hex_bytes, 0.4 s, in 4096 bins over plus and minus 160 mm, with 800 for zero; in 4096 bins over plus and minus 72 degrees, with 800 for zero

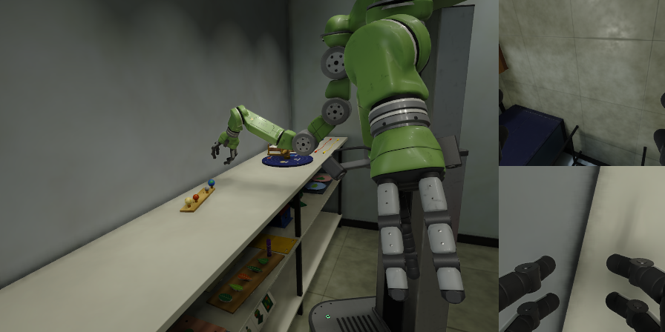R -155 319 1409, -42 80 42, 84 52 -15, 42, tips 18 -29 147, 18 29 147, -18 29 147, -18 -29 147. L 163 191 259, -1 87 -50, 50 44 75, 126, tips 18 74 147, 18 -74 147, -18 -74 147, -18 74 147. Base. Camera 437, -2 25 97, 100 7 0

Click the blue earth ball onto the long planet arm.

6347AA7C280E7F162FAAF800800800800800800800800800800800800800800800800800800000800800800800800800800800800800800800800800800
